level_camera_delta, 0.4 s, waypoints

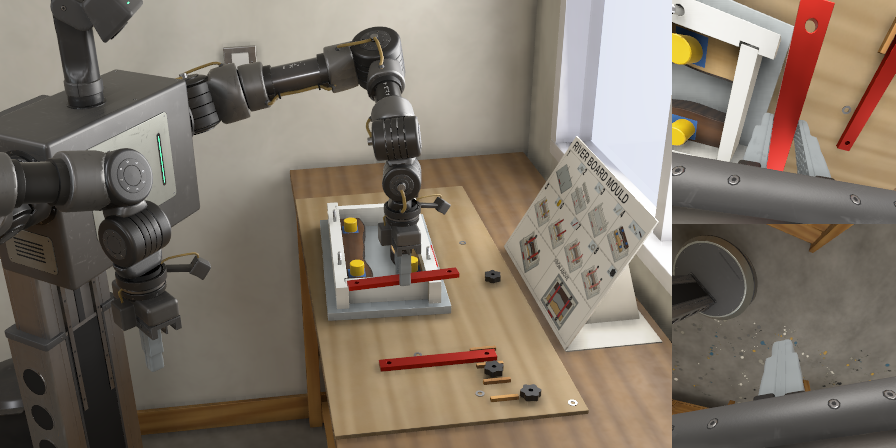R -291 768 1094, 0 100 0, 63 0 -78, 0. L 97 904 1549, 0 100 -1, 17 -1 -99, 24. Base. Camera 1904, -2 45 89, 100 4 0

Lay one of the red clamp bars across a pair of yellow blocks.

R500500500500500500501 L510474600501513501476
